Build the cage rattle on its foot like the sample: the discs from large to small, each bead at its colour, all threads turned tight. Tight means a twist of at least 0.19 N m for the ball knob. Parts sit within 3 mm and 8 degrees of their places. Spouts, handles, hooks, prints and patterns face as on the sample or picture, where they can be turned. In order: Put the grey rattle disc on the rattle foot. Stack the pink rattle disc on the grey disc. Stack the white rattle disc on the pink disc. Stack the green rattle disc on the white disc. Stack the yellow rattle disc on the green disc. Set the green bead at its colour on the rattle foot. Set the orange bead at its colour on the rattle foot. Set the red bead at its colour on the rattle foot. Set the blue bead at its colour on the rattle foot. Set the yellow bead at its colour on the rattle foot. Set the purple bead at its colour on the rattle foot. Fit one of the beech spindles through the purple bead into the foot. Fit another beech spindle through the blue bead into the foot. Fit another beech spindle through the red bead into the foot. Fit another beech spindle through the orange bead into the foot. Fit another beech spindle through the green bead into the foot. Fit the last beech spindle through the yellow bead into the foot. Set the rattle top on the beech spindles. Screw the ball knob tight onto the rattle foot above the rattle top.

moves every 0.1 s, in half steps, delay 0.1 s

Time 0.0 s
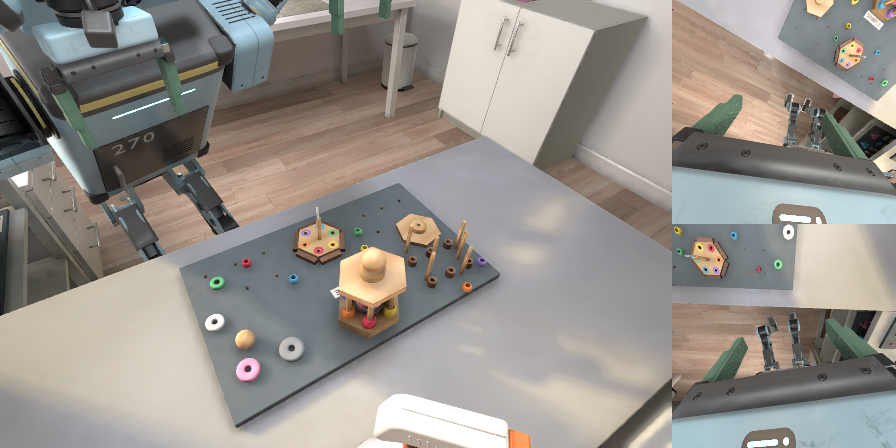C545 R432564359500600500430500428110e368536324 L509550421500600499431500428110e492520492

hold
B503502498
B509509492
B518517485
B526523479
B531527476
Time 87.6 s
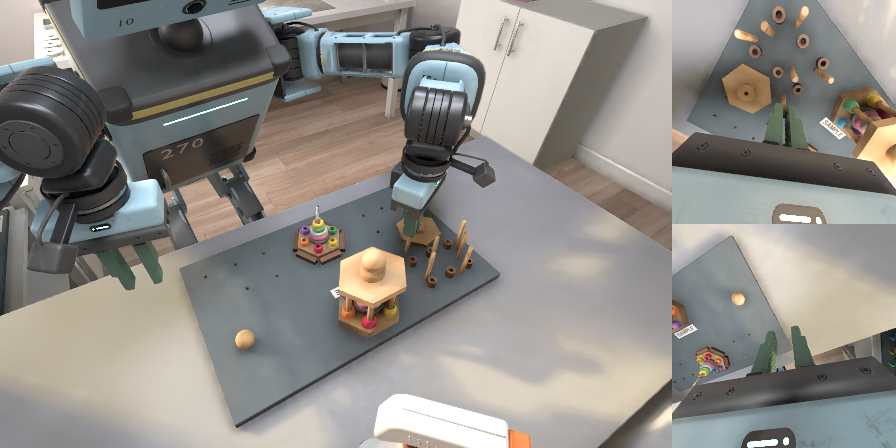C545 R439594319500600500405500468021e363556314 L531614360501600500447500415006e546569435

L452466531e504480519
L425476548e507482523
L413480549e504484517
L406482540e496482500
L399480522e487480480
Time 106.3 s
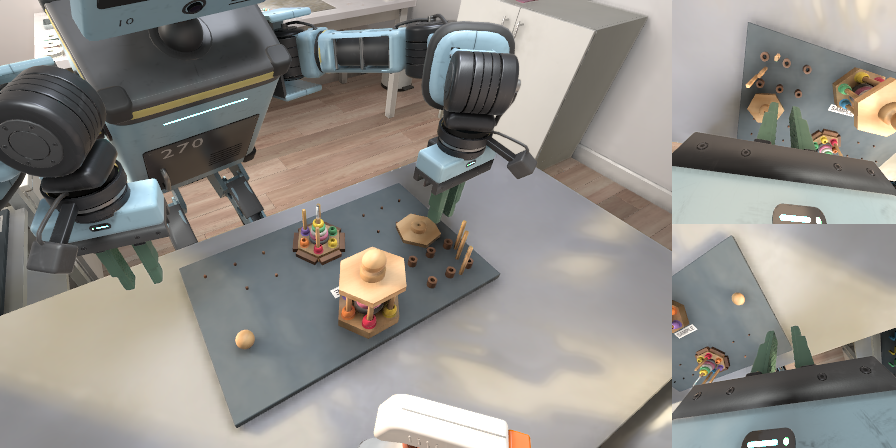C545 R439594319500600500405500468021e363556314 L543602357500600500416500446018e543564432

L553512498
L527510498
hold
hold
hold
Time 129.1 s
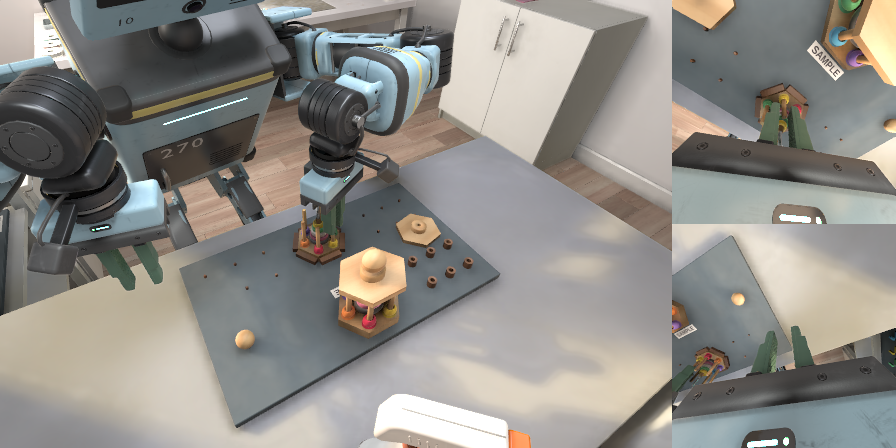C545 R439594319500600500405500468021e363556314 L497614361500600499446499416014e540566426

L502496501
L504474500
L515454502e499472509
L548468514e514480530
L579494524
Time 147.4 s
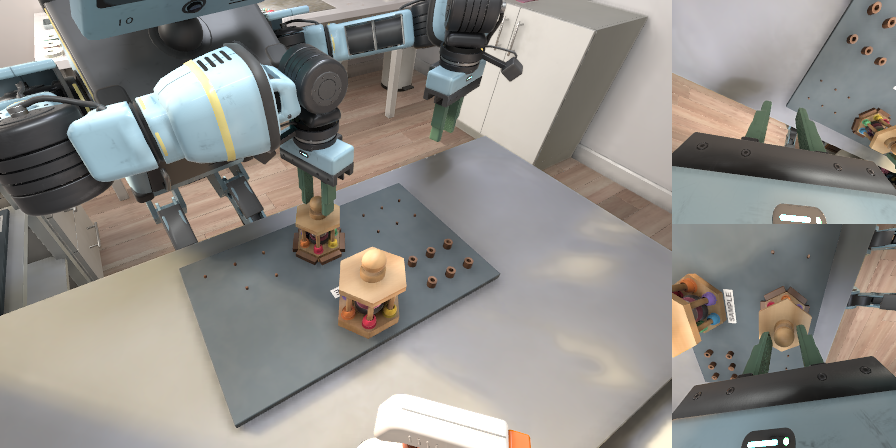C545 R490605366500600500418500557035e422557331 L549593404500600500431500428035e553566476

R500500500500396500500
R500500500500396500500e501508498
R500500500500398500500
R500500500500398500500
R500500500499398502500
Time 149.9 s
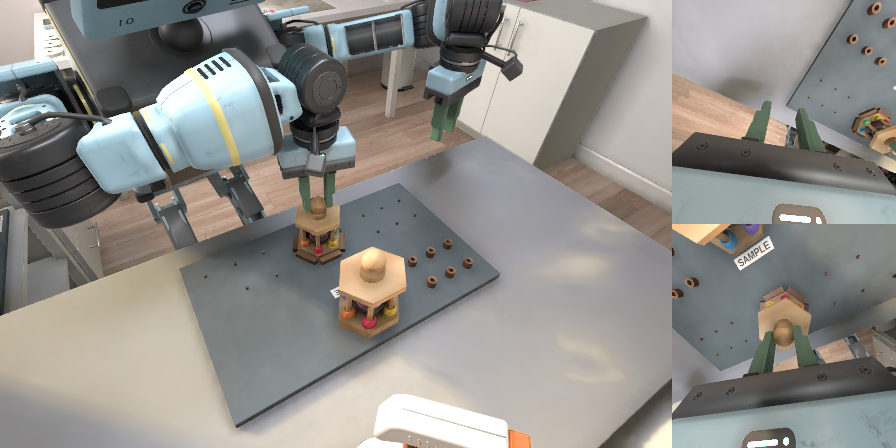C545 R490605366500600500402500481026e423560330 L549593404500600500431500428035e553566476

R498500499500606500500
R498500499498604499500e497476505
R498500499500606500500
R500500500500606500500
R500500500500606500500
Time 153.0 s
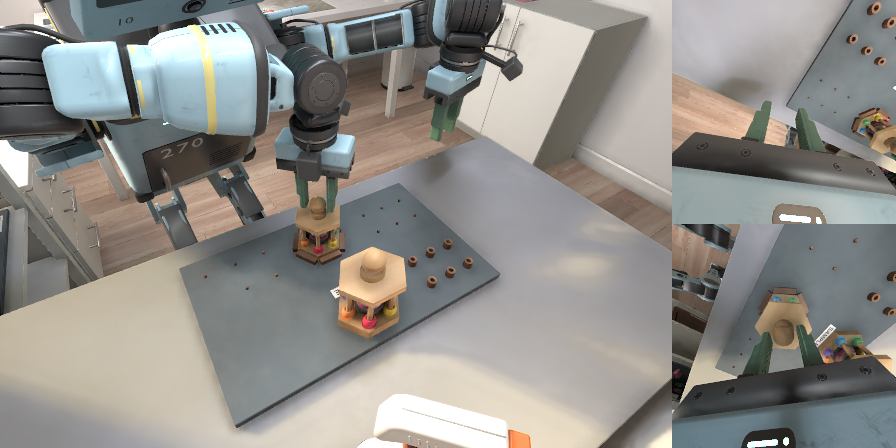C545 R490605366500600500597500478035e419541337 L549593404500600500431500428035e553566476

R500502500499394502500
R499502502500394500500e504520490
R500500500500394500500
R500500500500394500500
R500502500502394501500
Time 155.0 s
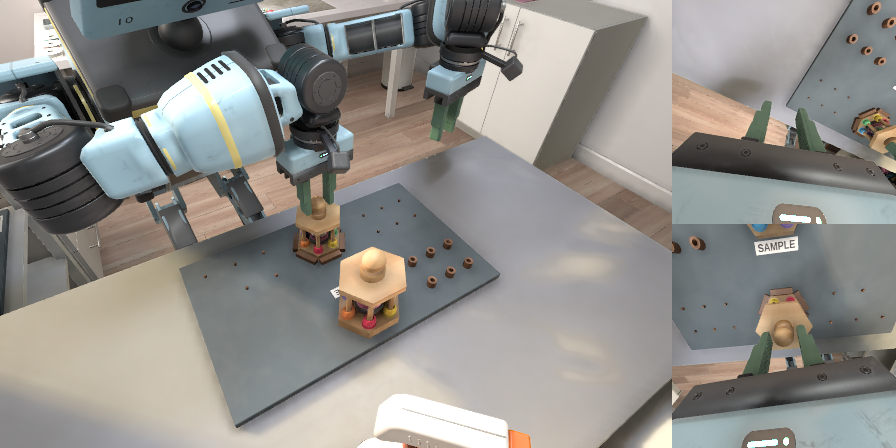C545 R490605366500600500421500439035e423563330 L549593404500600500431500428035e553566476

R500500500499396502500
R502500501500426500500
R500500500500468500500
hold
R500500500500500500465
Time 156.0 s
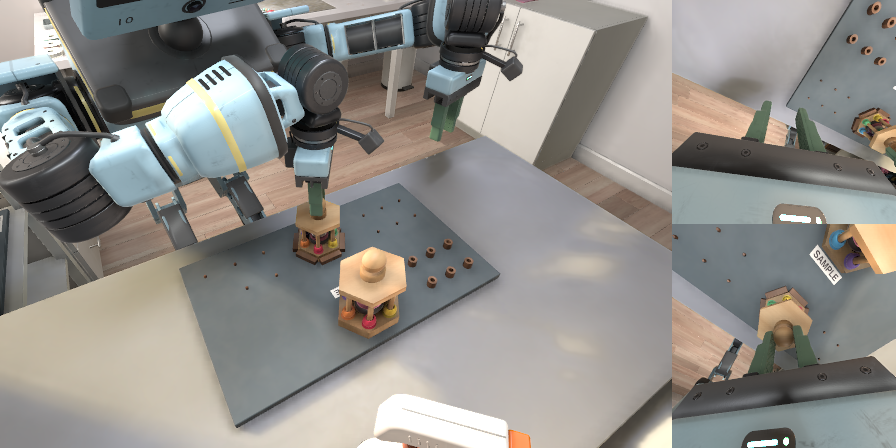C545 R490605366500600500493500400026e424566330 L549593404500600500431500428035e553566476

R500500500500574500500e494486501
R500500500500598500500
R500500500500604500500
R500500500500606500500
R500500500501606498500
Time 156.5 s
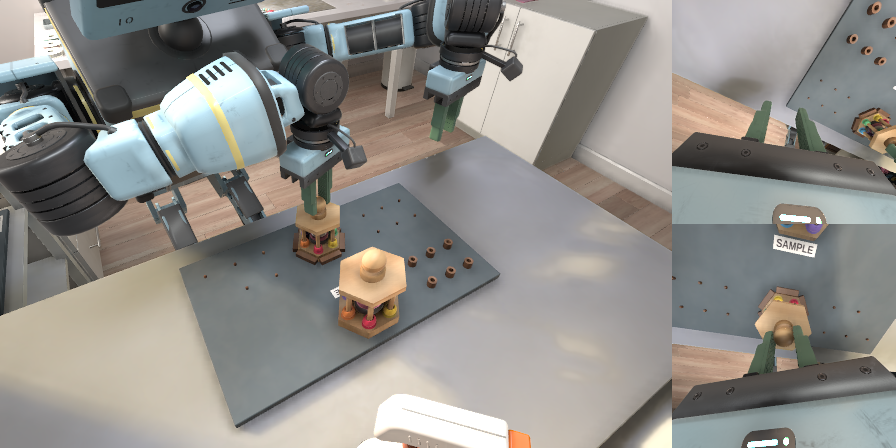C545 R490605366499600500433499426026e424563330 L549593404500600500431500428035e553566476

R500500500499604497500
R500500500498606499500e493484500
R500500500500606500500
R501500498500606500500
R501500498498606499500e493478503
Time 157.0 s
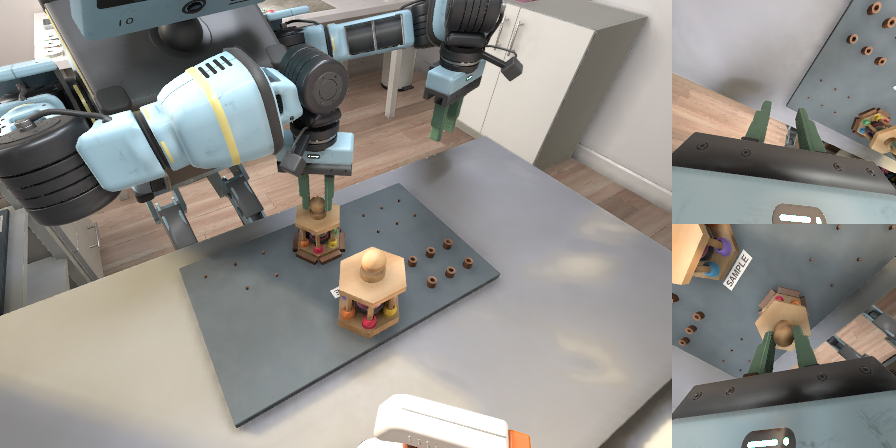C545 R490605366499600500400499507026e423560330 L549593404500600500431500428035e553566476

R500500500498604499500
R500500500498606499500
R501500498499606497500
R501500498499604497500
R501500498498604499500e497476508
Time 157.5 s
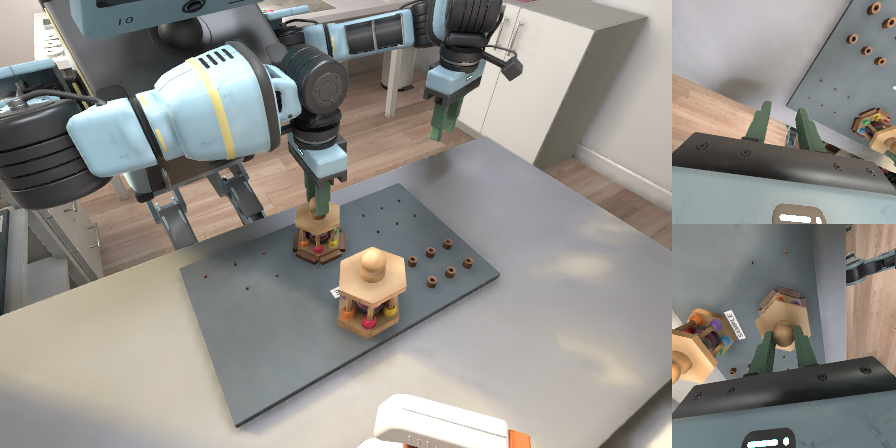C545 R490605366499600501461499592026e422555331 L549593404500600500431500428035e553566476

R500500500497606501500
R498500499498606499500
R498500499498606499500
R501500498499606502500
R501500498499604502500e500474514
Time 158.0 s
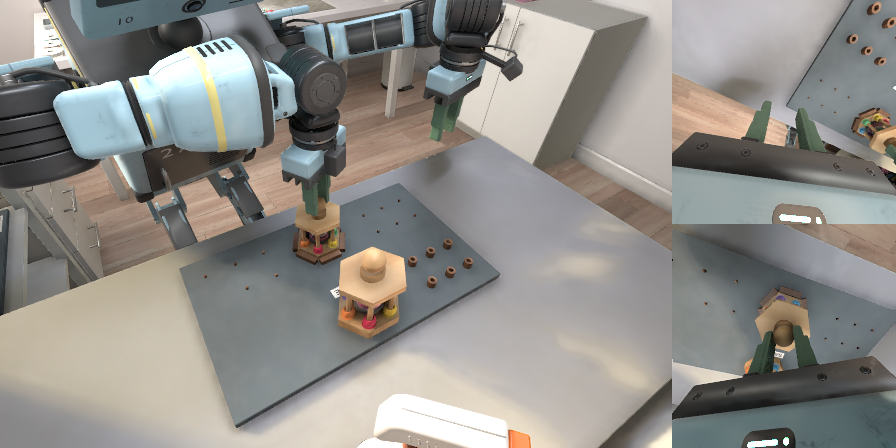C545 R490605366500600501557499582026e420550333 L549593404500600500431500428035e553566476

R498500499497604501500
R498500499498606499500
R500500500500606500500
R500500500500606500500e498472518
R500500500500602500500
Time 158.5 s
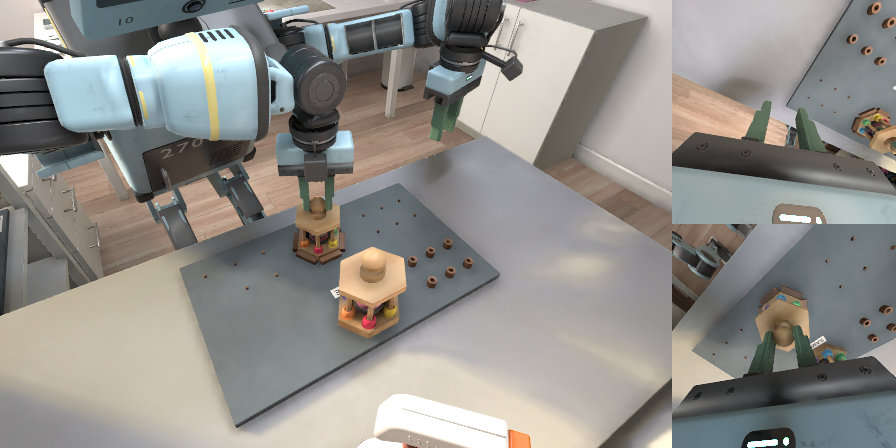C545 R490605366500600500600500497026e419543336 L549593404500600500431500428035e553566476

R500500500500572500500
R500500500500532500500
hold
hold
R500500500500498500510
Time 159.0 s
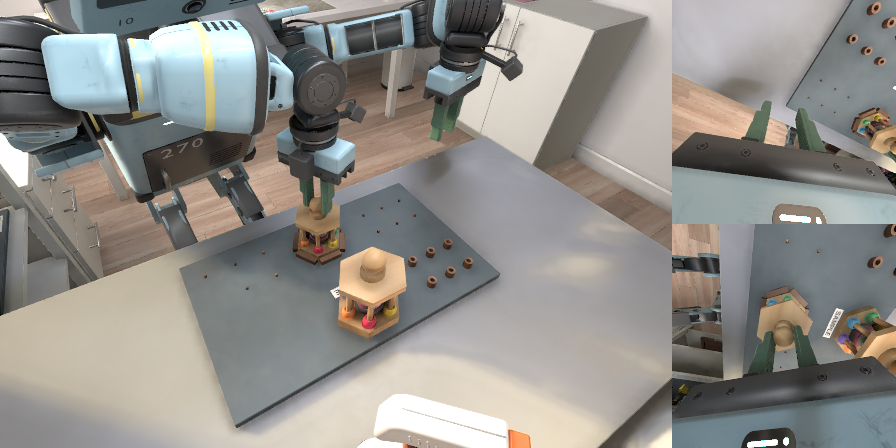C545 R490606366500600500584500446026e419539338 L549593404500600500431500428035e553566476

R500500500500498500509
hold
hold
R500500500500488500500
R500500500500448500500
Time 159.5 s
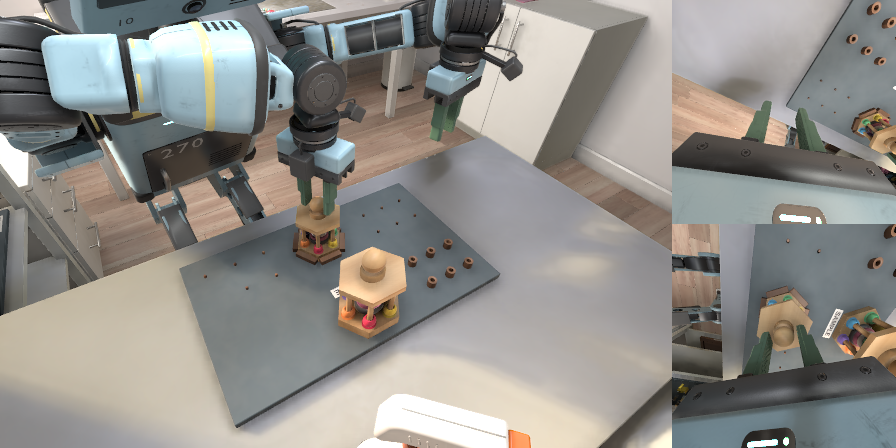C545 R490606366500600500585500447035e419539338 L549593404500600500431500428035e553566476

R500500500500410500500
R501500498499396502500
R500500500499396502500
R500500500500394500500e504518490
R500500500500394500500
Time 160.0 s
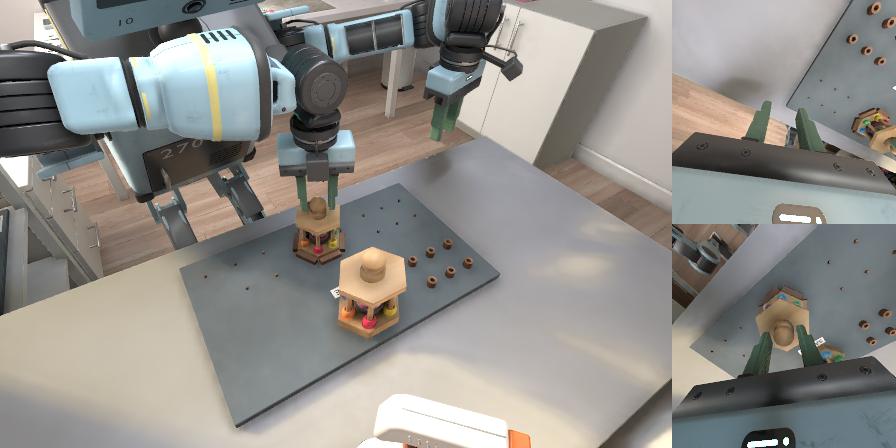C545 R490605366500600500599500510035e420545335 L549593404500600500431500428035e553566476

R500500500500394500500
R500500500500394500500
R500500500500394500500
R500500500499396502500
R500500500499394502500
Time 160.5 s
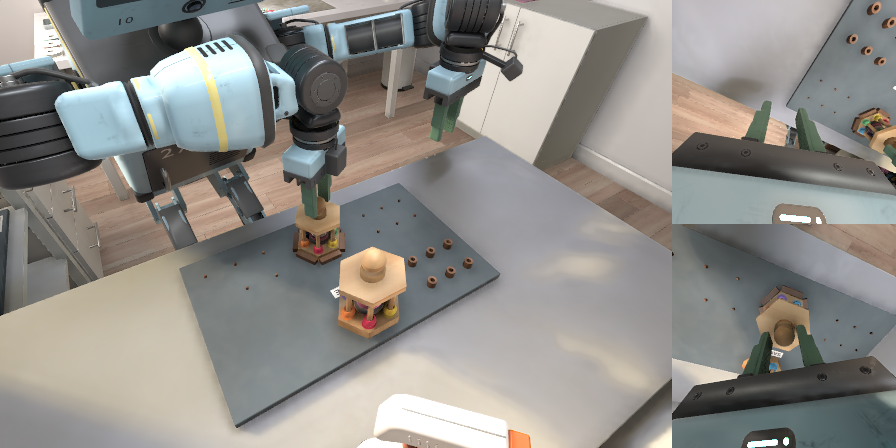C545 R490605366500600500535500594035e421551332 L549593404500600500431500428035e553566476

R499502502502394501500
R500500500502394501500e500512496
R500500500500394500500
R500500500500394500500
R500500500500394500500
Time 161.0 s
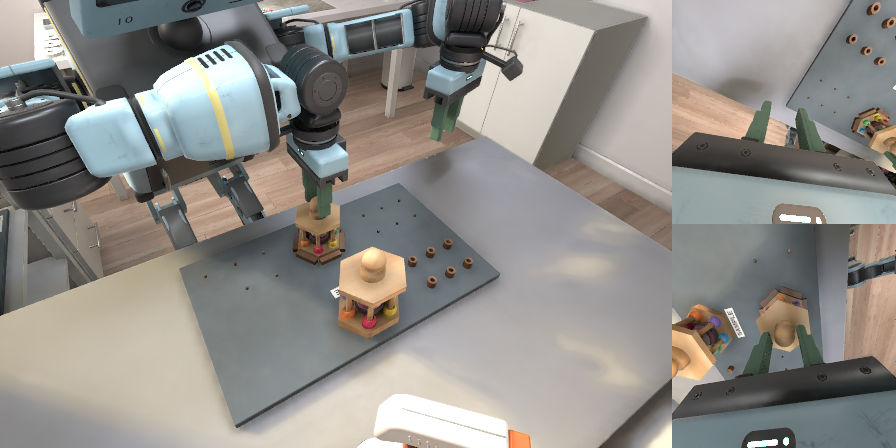C545 R490605366500600500440500580035e422556331 L549593404500600500431500428035e553566476

R500500500500396500500
R500500500500394500500
R500500500499394502500
R500500500500394500500
R500500500502394501500
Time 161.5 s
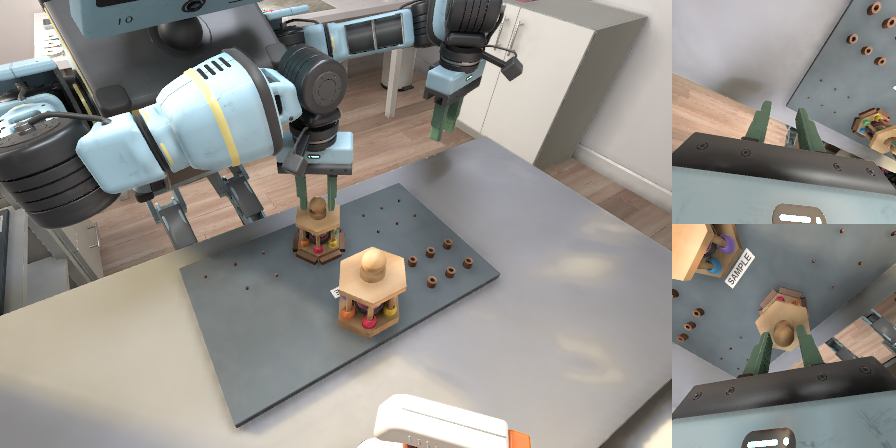C545 R490605366500600500400500503035e423561330 L549593404500600500431500428035e553566476

R500500500500394500500e504508500
R500502500499396502500
R500500500500394500500
R500500500500394500500
R500500500500408500500
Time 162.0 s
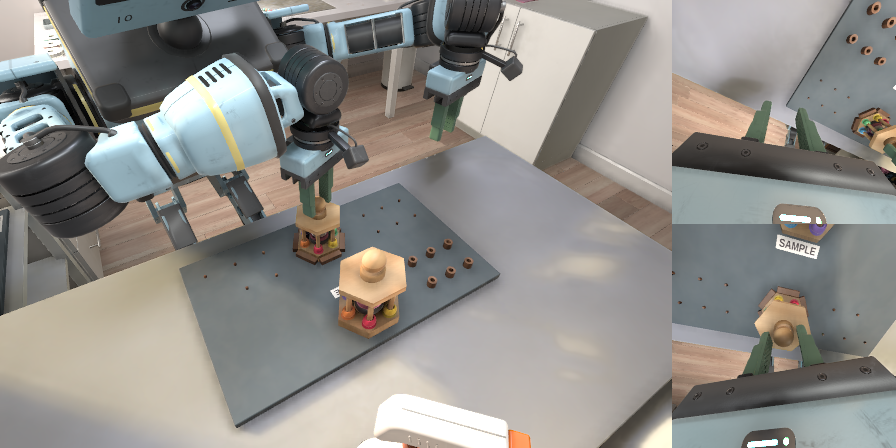C545 R490605366500600500453500412035e424564330 L549593404500600500431500428035e553565477

R499500502500448500500
R500500500500484500500
hold
R500500500499500502465
hold
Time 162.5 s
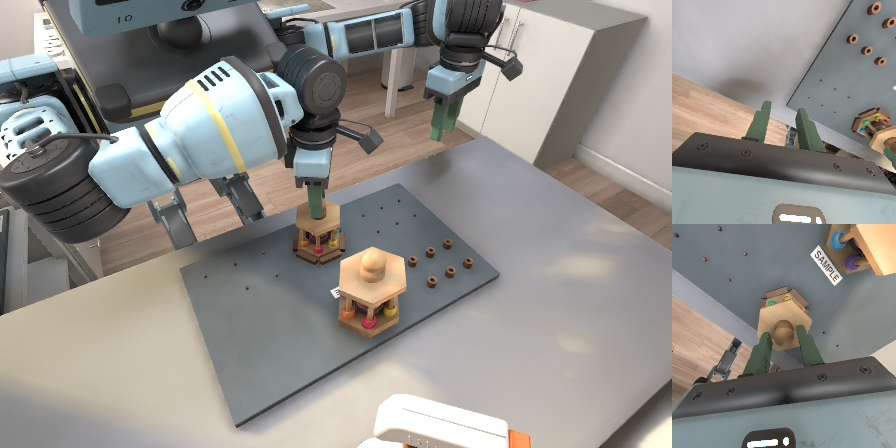C545 R490605366500600500494500400035e424566330 L549593404500600500431500428035e553565477

hold
hold
R500500500500514500500
R500500500500554500500
R500500500501590498500e496486500 Le500502500
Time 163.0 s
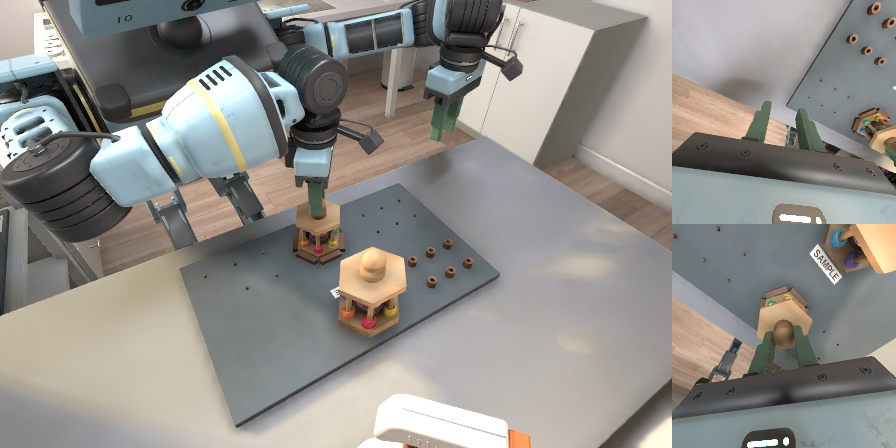C545 R490605366499600500493500400026e424566330 L549593404500600500431500428035e553565477

R500500500501602498500
R500500500500604500500
R501500498500606500500
R501500498498606499500
R501500498498606499500
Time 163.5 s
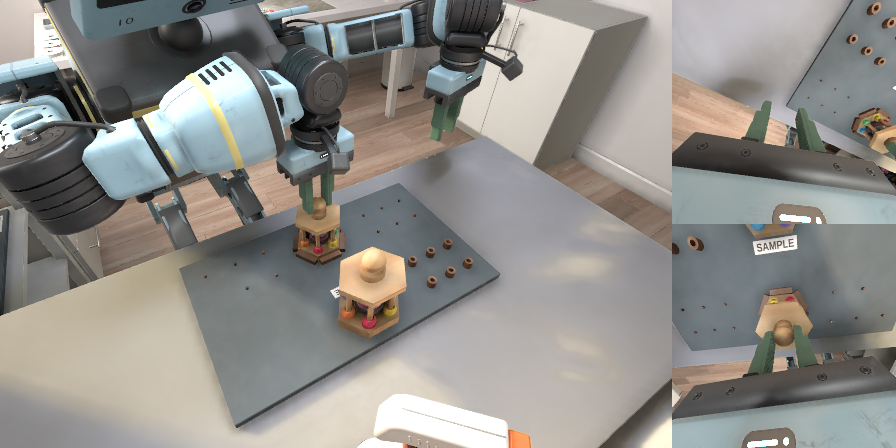C545 R490605366499600500420500440026e423563330 L549593404500600500431500428035e553566476

R500500500500606500500e493484500
R500500500500606500500
R500500500498606499500
R500500500498606499500
R501500498498604499500e492480502
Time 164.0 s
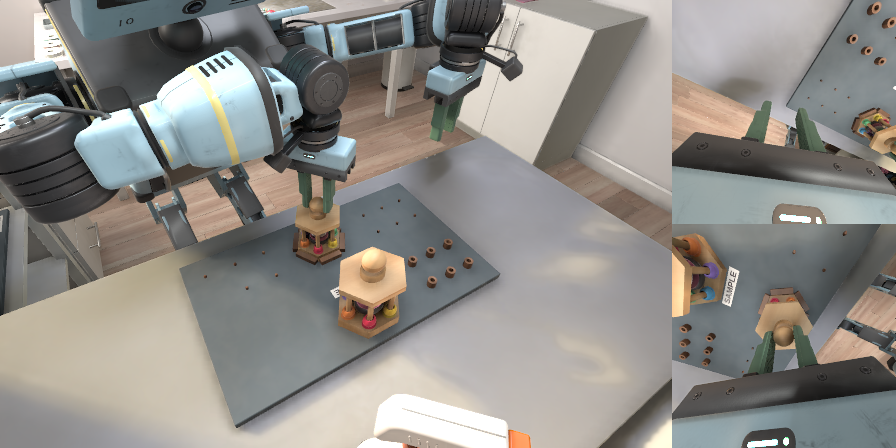C545 R490605366499600500406499535026e423559331 L549593404500600500431500428035e553566476

R501500498498604499500
R501500498498606499500
R499500497498606499500
R499500497498606499500e494476506
R498500499498604499500
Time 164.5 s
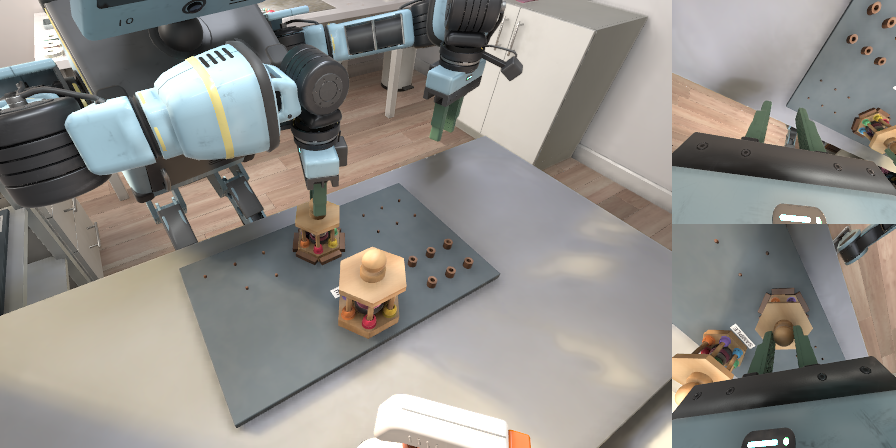C545 R490605366499600501489499599026e422554331 L549593404500600500431500428035e553566476

R500500500497604501500
R500500500497606501500
R498500499497608501500
R498500499500606500500e495472511
R498500499500604500500
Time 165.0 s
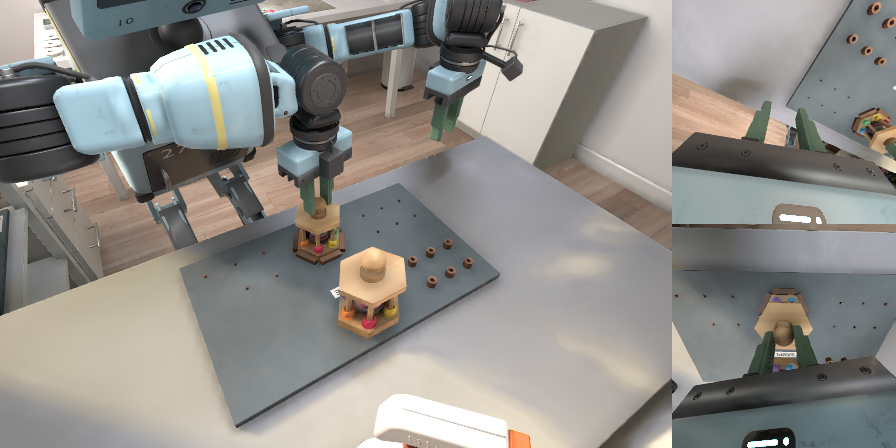C545 R490605366500600500578500563026e420548333 L549593404500600500431500428035e553566476

R500500500499606502500
R500500500499606502500
R500500500499604502500
R500500500500590500500
R500500500500552500500
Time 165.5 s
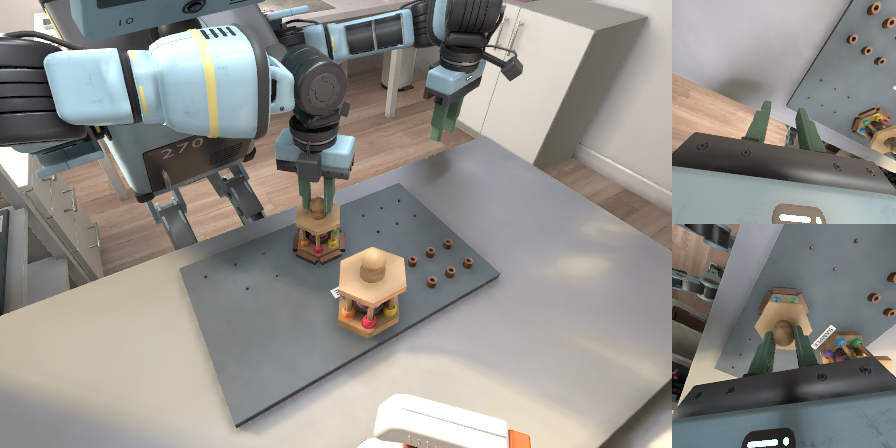C545 R490606366500600500595500469026e419541337 L549593404500600500431500428035e553566476

R500500500500516500500
hold
R500500500500500500500
R500500500500500500510
R500500500500500500508
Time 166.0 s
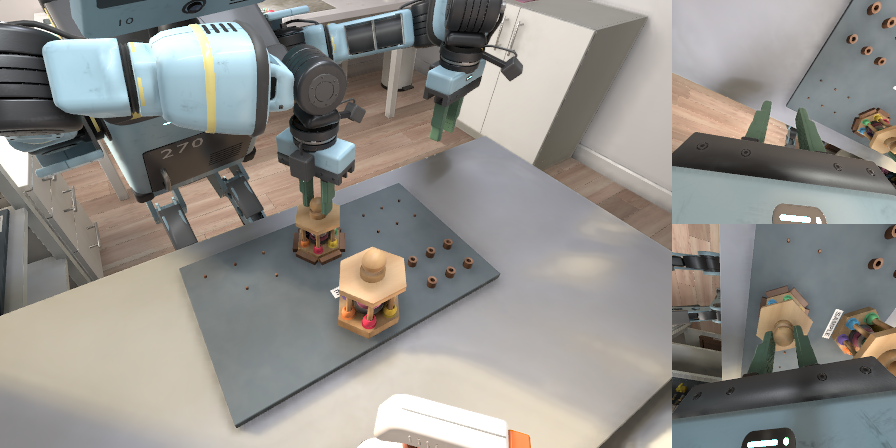C545 R490606366500600500585500448026e419540338 L549593404500600500431500428035e553566476

hold
hold
R500500500500486500500
R500500500500446500500
R500500500500412500500e503520488
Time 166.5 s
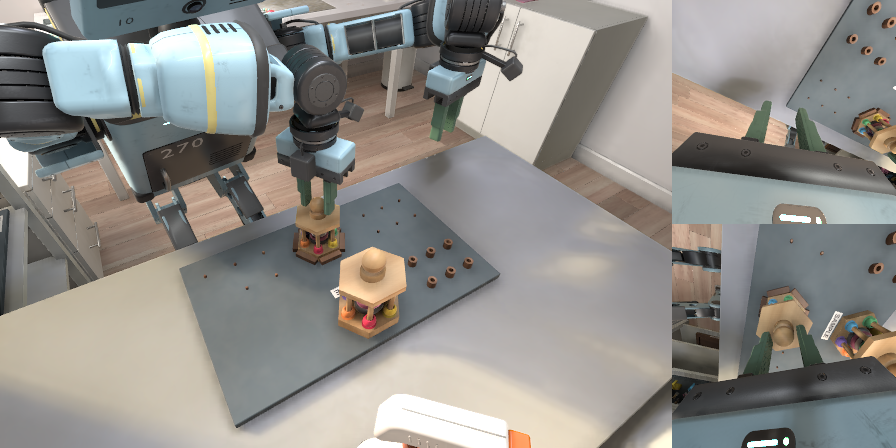C545 R490606366500600500590500456034e419540338 L549593404500600500431500428035e553566476

R500500500500398500500
R500500500499394502500
R500500500499394502500
R502500501500396500500
R500500500502396501500e503518492
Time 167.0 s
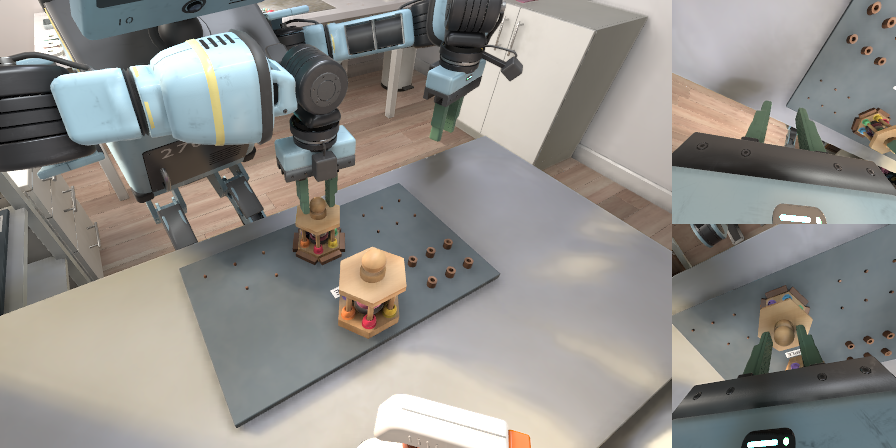C545 R490605366500600500591500541034e420547334 L549593404500600500431500428035e553566476

R498500499502394501500
R500500500500394500500
R500502500500394500500
R500500500500396500500
R500500500500396500500
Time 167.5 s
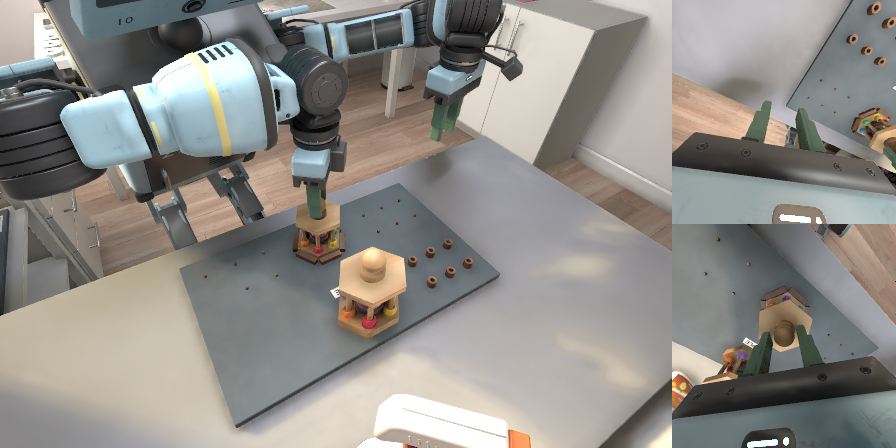C545 R490605366500600500515500599034e421553332 L549593404500600500431500428035e553566477

R500500500500394500500
R500500500500394500500e506512499
R500500500500396500500
R499500502500394500500
R500500500500394500500
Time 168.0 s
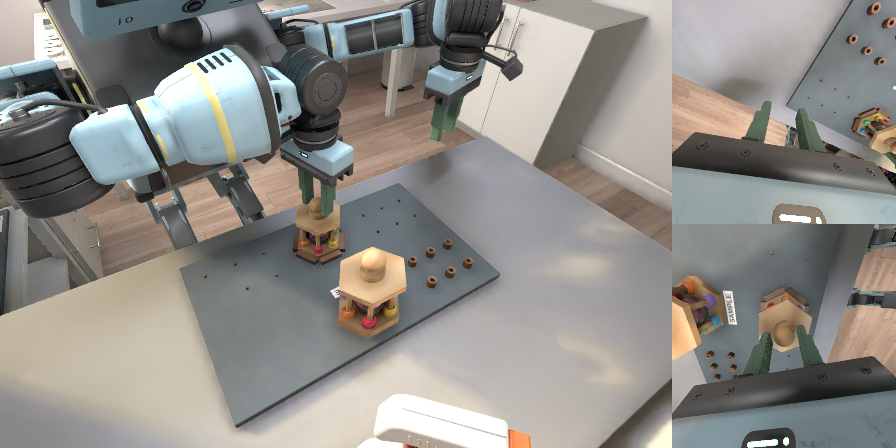C545 R490605366500600500419500559034e422557331 L549593404500600500431500428035e553566477

R500500500499394502500
R500500500500394500500
R500500500502394501500
R500500500500396500500e501510498
R500500500500396500500
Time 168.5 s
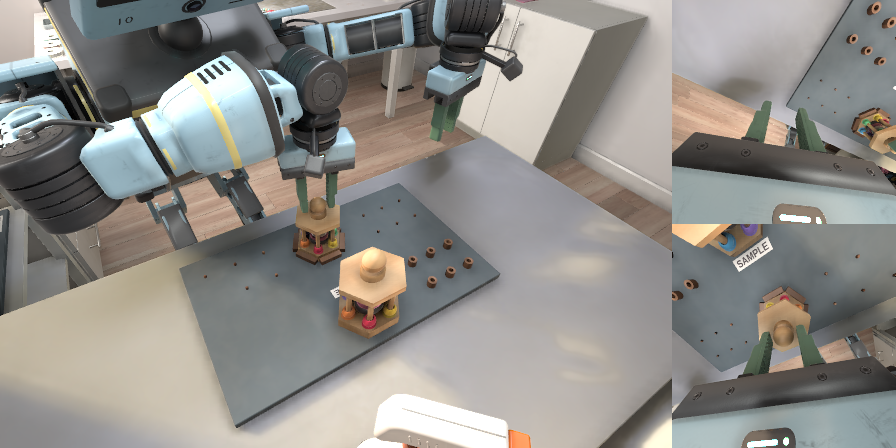C545 R490605366500600501407500463034e423562330 L549593404500600500431500428035e553566477

R500500500499394502500
R500500500499394502500
R502500501500394500500
R500500500500408500500
R499500502500448500500
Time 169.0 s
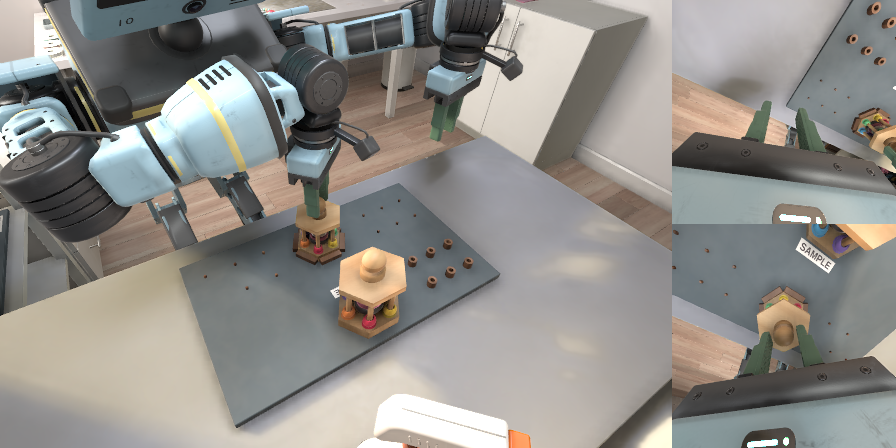C545 R490605366500600500471500404034e424566330 L549593404500600500431500428035e553566476

R500500500500484500500
hold
R500500500500500500465
hold
hold
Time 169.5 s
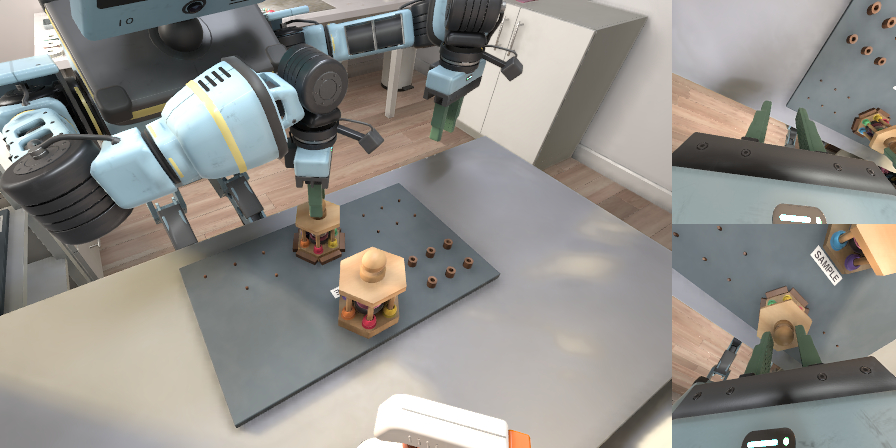C545 R490605366500600500494500400027e424566330 L549593404500600500431500428035e553566476

hold
R500500500500514500500e500490500
R500500500500554500500
R500500500500590500500
R500500500500604500500
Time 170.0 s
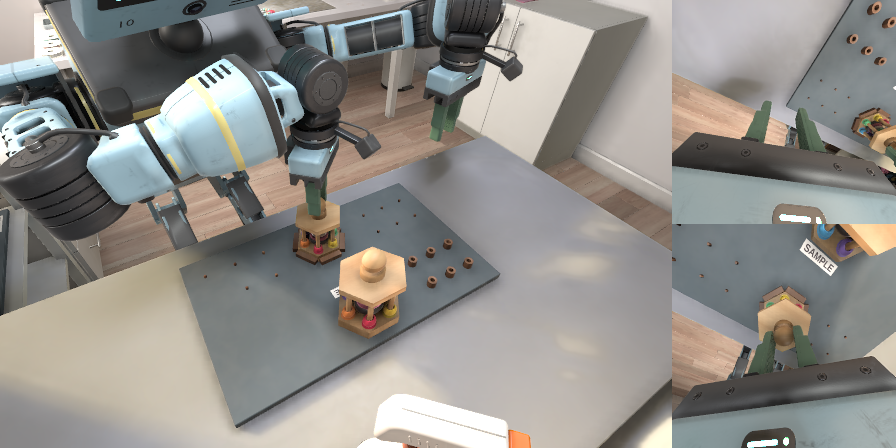C545 R490605366500600500468500405026e424565330 L549593404500600500431500428035e553566476

R500500500500606500500
R500500500500606500500
R500500500500606500500
R501500498500604500500e493482500
R501500498498604499500
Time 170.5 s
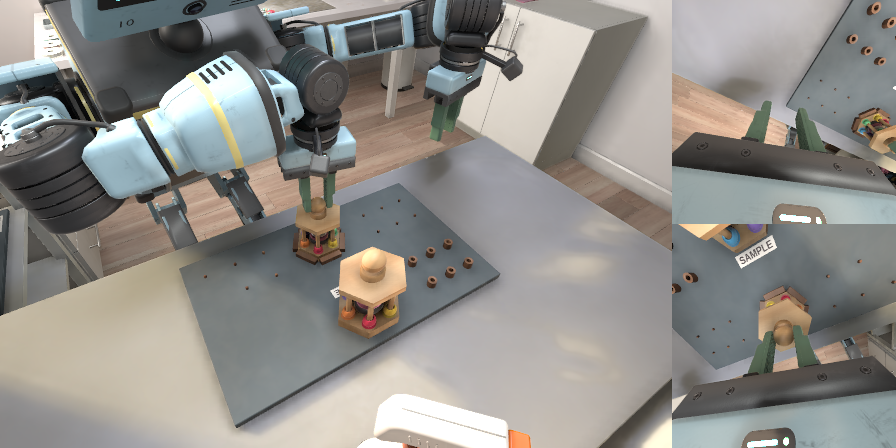C545 R490605366499600500403499476026e424563330 L549593404500600500431500428035e553566476

R500500500498606499500
R500502500498606499500
R500500500501604498500
R501500498499606497500
R499500497498606499500e495478504
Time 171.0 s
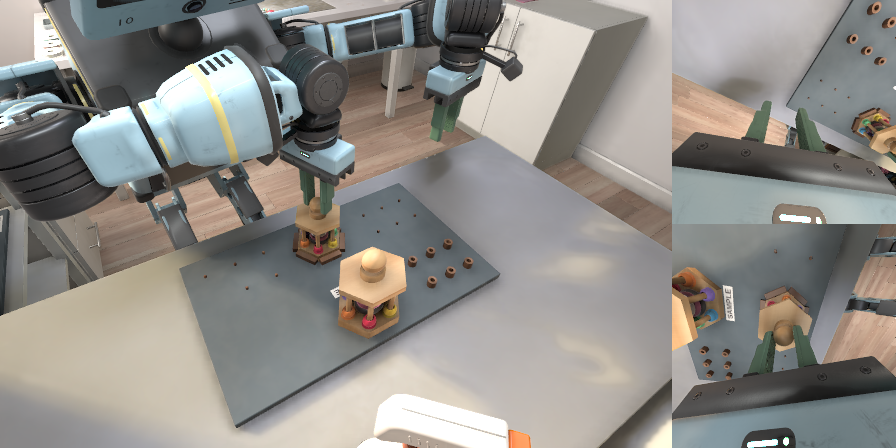C545 R490605366500600501427499568026e423558331 L549593404500600500431500428035e553566476

R499500497498606499500
R498500499498606499500
R500500500498606499500
R500500500499606502500e496474510
R500500500499606502500
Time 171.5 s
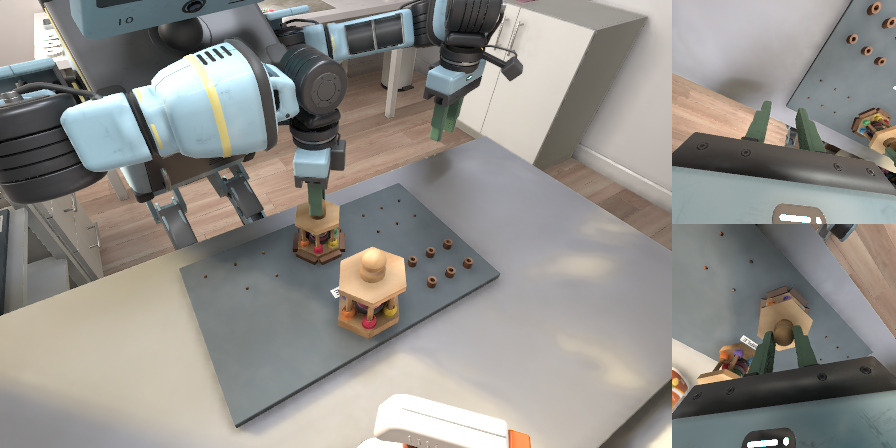C545 R490605366500600501518499598026e421554331 L549593404500600500431500428035e553566476

R500500500497606501500
R498500499498598499500
R498500499500570500500
R500500500499548502500
R500500500499538502500
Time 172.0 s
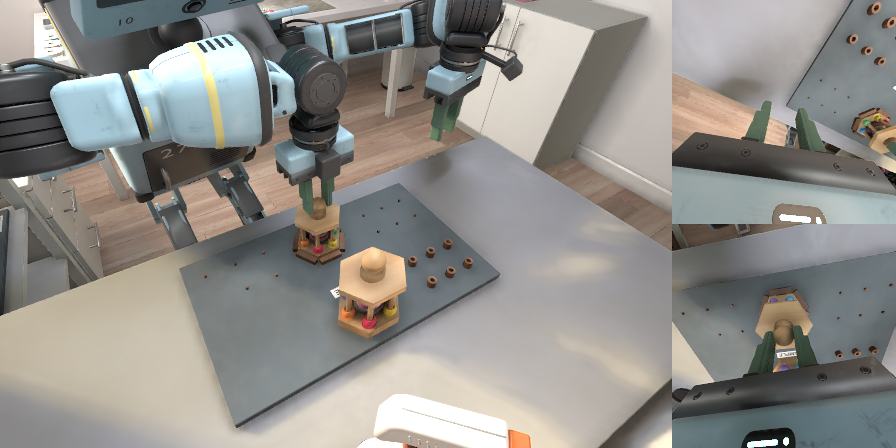C545 R490605366500600501584500554026e420548333 L549593404500600500431500428035e553566476

R500500500500536500500
R500500500500496500500
hold
hold
hold
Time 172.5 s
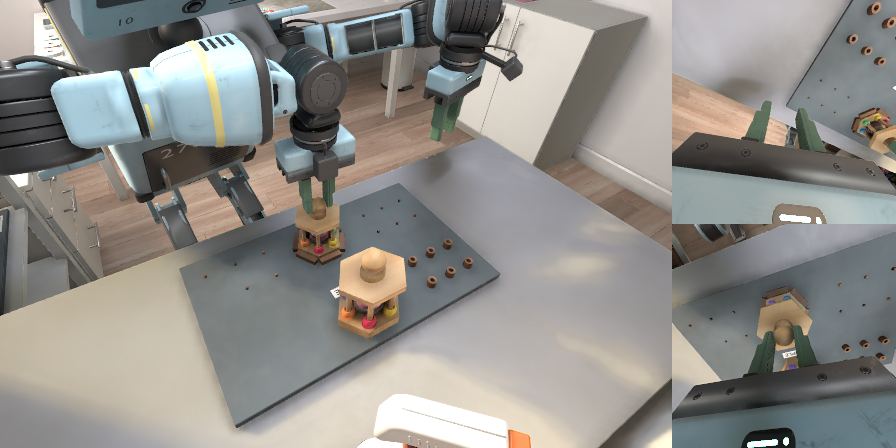C545 R490605366500600500589500546026e420547334 L549593404500600500431500428035e553566476

hold
R500500500500512500500
R500500500500524500500
R500500500500518500500
hold
hold
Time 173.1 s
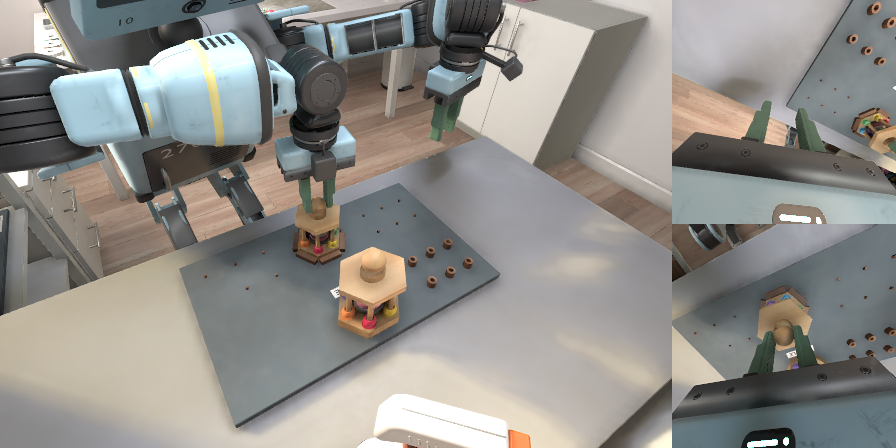C545 R490605366500600500593500537026e420547334 L549593404500600500431500428035e553566476

R500500500500502500510
R500500500500502500507
hold
hold
R500496500
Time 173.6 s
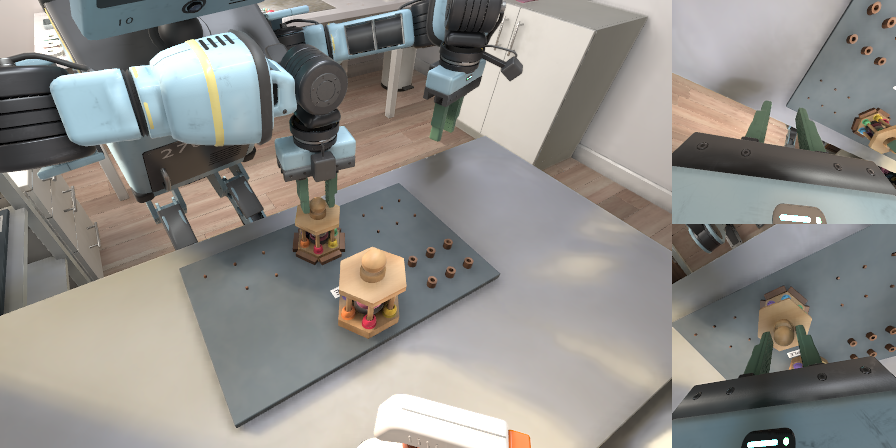C545 R490605366500600500593500536033e420547334 L549593404500600500431500428035e553566476

R500478500
R500458500
R497446501
R490446496
R467458482
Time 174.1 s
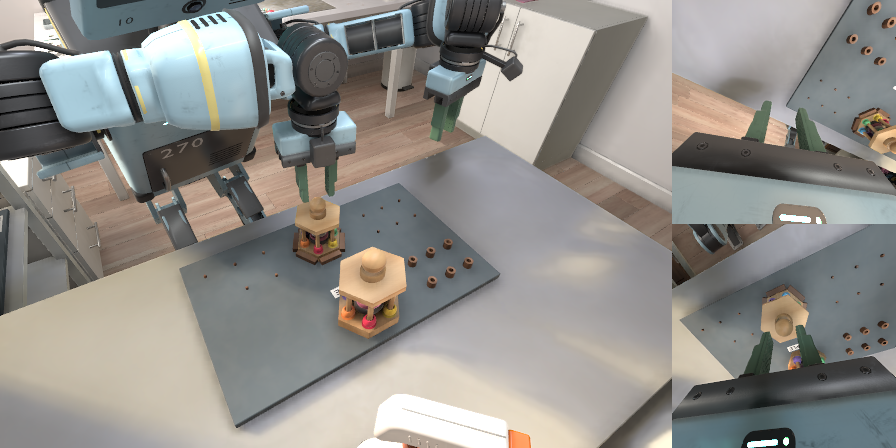C545 R490598366500600500593500536033e419544335 L549593404500600500431500428035e553566476

R441472466
R427484459
R422490456
R421494457
R422496458e426518461
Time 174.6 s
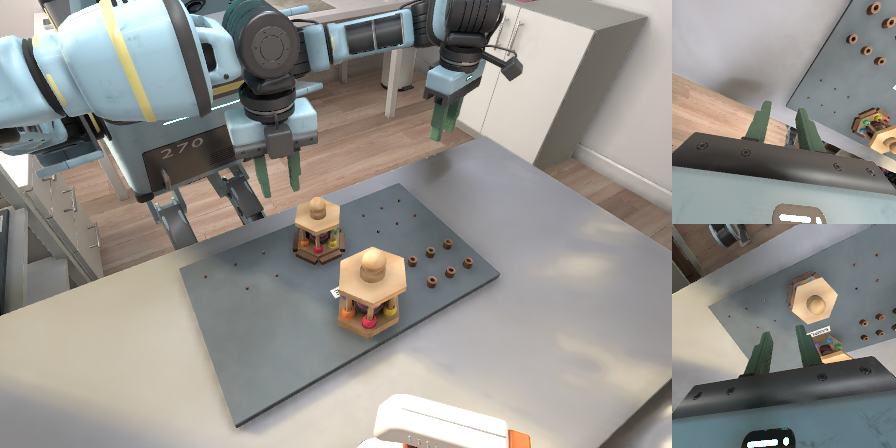C545 R475590357500600500593500536033e404541327 L549593404500600500431500428035e553566476

R435496464e436522467
R451496472
R474498486
hold
hold
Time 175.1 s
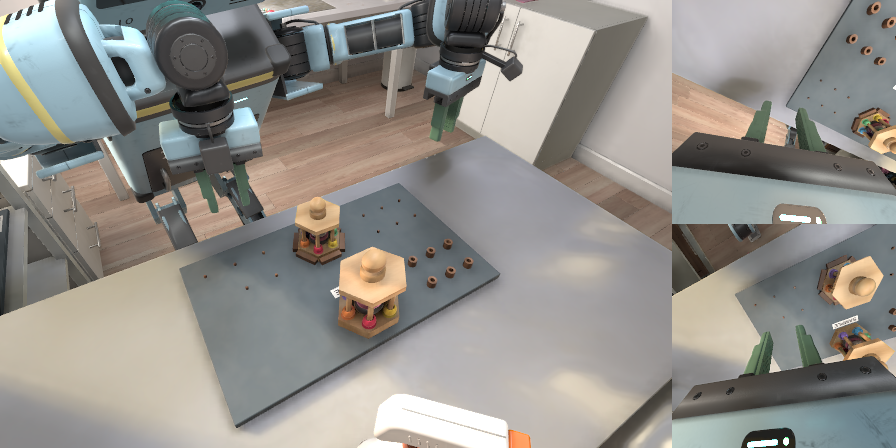C545 R459589349500600500593500536033e389544320 L549593404500600500431500428035e553566476

hold
hold
hold
hold
hold
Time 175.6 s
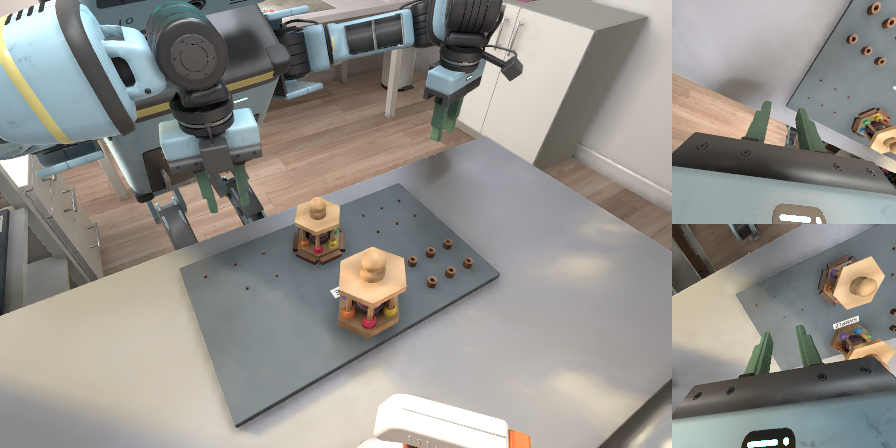C545 R460589349500600500593500536033e389544320 L549593404500600500431500428035e553566476

hold
hold
hold
hold
hold
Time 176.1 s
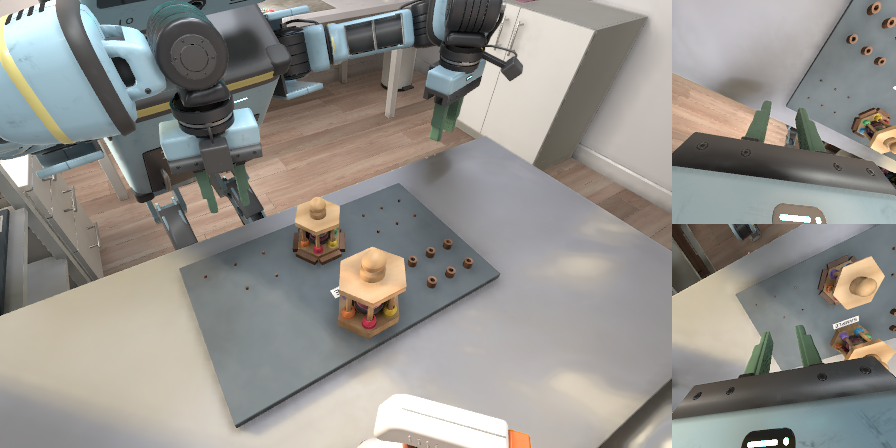C545 R460589349500600500593500536033e389544320 L549593404500600500431500428035e553566476

done
